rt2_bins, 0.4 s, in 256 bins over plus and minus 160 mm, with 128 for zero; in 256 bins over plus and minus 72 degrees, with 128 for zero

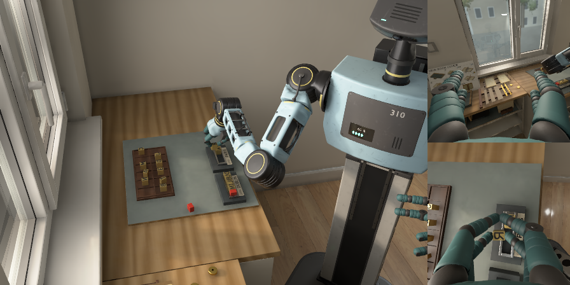R 40 -574 97, -22 -41 -88, -78 62 -10, 0, tips 19 -5 131, 19 8 130, -19 18 131, -19 -17 131. L 406 152 378, 47 -88 -7, -88 -46 -14, 112, tips 19 66 131, 19 -66 131, -19 -66 131, -19 66 131. Base. Camera 1164 156 1039, -68 -44 -58, -54 84 0

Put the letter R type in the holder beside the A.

0 123 134 116 125 127 123 255 128 128 128 128 128 128 128 128 128 128 128 128 128 128 128 128 128 128 0 128 128 128 128 128 128 128 128 128 128 128 128 128 128 128
